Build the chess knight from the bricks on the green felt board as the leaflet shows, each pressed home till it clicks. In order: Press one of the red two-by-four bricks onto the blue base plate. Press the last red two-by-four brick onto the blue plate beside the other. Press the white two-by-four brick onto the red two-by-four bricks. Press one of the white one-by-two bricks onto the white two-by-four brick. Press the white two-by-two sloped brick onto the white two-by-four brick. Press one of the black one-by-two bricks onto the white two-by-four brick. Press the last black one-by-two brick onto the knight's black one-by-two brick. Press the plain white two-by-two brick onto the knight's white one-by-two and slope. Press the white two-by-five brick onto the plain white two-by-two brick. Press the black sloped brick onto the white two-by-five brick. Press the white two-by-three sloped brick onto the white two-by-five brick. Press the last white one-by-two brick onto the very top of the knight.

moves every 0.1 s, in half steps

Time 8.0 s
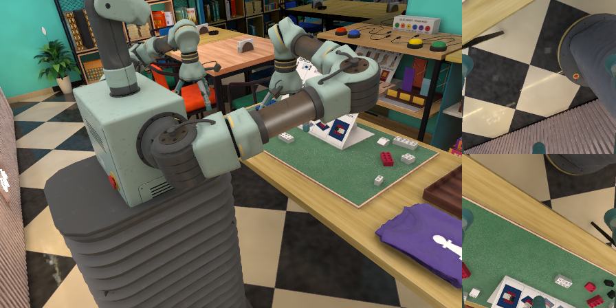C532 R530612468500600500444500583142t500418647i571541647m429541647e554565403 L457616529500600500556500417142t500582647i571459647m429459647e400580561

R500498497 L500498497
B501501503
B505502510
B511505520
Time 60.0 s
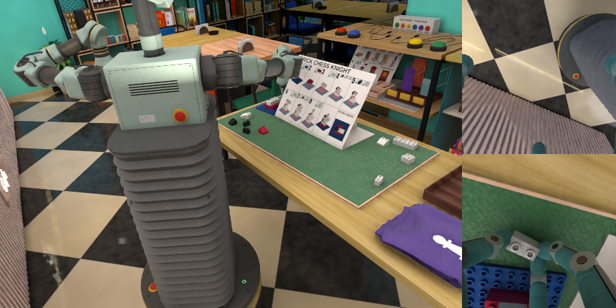C532 R560671644513599504533500406018t500461646i505502646m495502646e549605571 L362616582500600500600500499142t500582647i571459647m429459647e302580553

R491432492
R478414486500494500500
R459408477500480500500
R437418460500466500500
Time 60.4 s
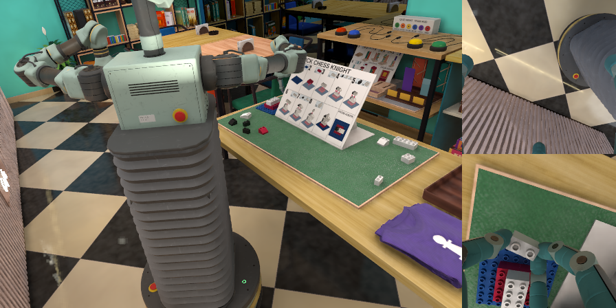C532 R556659642513599505538500408018t500461646i505502646m495502646e553599569 L362616582500600500600500499142t500582647i571459647m429459647e302580553

R422436441499452501500
R423464431499452501500
R436498434499460501500
R456522450499474501500
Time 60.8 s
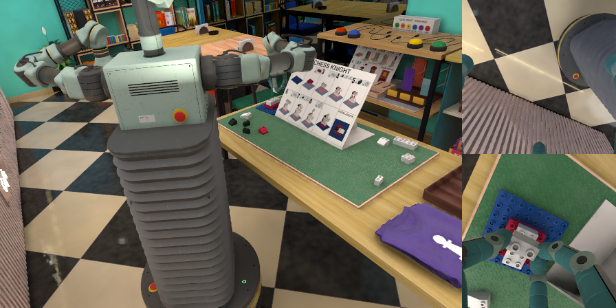C532 R544654633511599508559500419018t500461646i505502646m495502646e560596562 L361616582500600500600500499142t500582647i571459647m429459647e302580553

R474534469
R486530485
R495518493
hold
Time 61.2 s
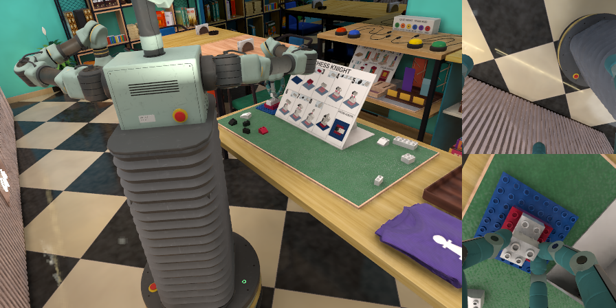C532 R542658630510599508562500422018t500461646i505502646m495502646e561598559 L362616582500600500600500499142t500582647i571459647m429459647e302580553

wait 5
R501498499
hold
hold
hold
R499498499501500499500
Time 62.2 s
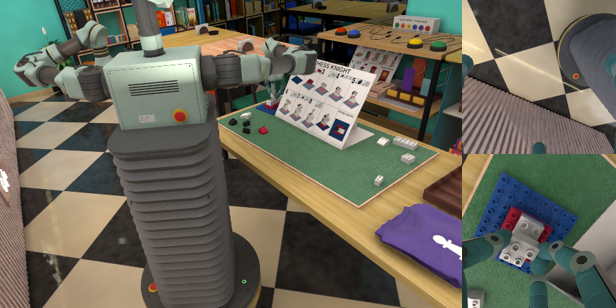C532 R543659630510599508562500421018t500461646i505502646m495502646e561599559 L362616582500600500600500499142t500582647i571459647m429459647e302580553

R499500499
R499502499
R499502499
hold
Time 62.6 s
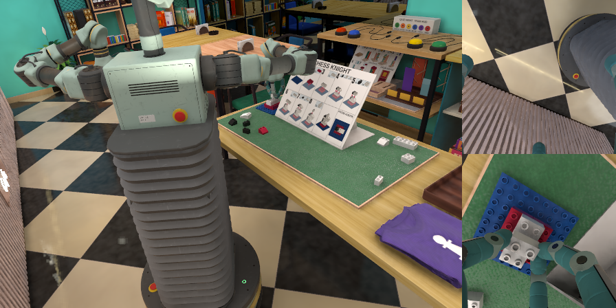C532 R542659630511599508562500421018t500461646i505502646m495502646e561599559 L362616582500600500600500499142t500582647i571459647m429459647e302580553

hold
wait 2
R500500497
R500502497
R500504497500502500500
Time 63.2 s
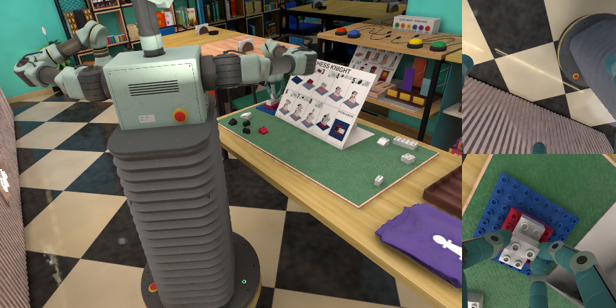C532 R542660630511599508562500421018t500461646i505502646m495502646e561599559 L362616582500600500600500499142t500582647i571459647m429459647e302580553

R500506497
R499508499
R499508499
R499510499
